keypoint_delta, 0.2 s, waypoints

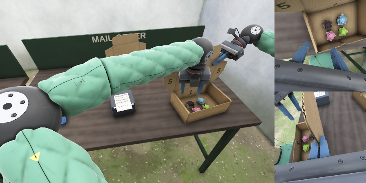R 380 385 632, -77 58 -26, -30 3 95, 2. L 227 428 468, 12 99 12, 98 -10 -18, 58. Base. Camera 1416, -2 67 74, 100 3 0

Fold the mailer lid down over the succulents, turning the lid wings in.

R501501500498499505501499497 L433480493515492485533495533 B500500500
